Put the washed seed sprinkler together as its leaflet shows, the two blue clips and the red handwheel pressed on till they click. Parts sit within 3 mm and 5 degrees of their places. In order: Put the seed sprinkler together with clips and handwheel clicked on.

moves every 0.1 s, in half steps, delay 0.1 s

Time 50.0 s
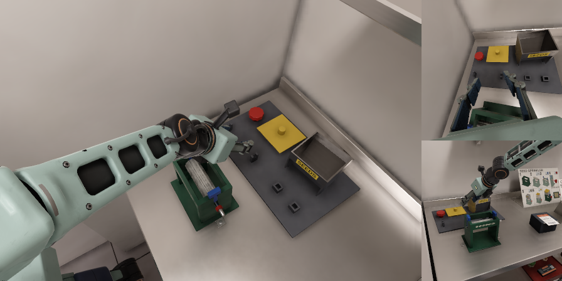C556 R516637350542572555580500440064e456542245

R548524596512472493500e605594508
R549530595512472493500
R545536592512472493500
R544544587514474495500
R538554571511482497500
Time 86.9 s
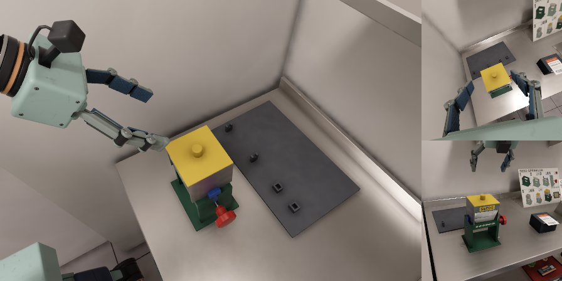C556 R473582319562575522534500406101e436535215

done
